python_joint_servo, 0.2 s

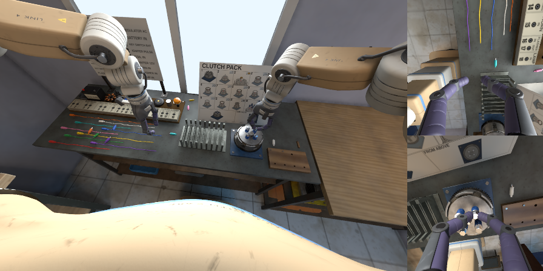R joints 96 7 -121 62 -65 18 -108, 480 -176 925, 0 0 -100, -24 -97 0, 5, tips 0 -11 145, 0 11 146. L joints 109 33 -115 110 -71 10 -15, 373 249 991, 0 0 -100, 100 0 0, 23, tips 0 20 146, 0 -20 147. Torso joints 571. Base. Head 8 57. Camera 88 11 1427, 53 8 -84, 14 -99 0
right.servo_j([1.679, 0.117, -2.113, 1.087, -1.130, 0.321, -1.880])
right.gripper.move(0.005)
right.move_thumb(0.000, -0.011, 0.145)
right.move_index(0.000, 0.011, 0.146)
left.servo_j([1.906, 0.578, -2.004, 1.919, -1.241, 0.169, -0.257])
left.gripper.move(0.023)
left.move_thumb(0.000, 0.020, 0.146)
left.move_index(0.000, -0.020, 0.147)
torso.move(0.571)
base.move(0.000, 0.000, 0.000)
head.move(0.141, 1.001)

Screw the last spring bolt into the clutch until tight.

right.servo_j([1.630, 0.127, -1.994, 1.033, -1.230, 0.246, -1.444])
right.gripper.move(0.000)
right.move_thumb(0.000, 0.018, 0.127)
right.move_index(0.000, -0.029, 0.118)
left.servo_j([1.906, 0.578, -2.004, 1.920, -1.241, 0.169, -0.256])
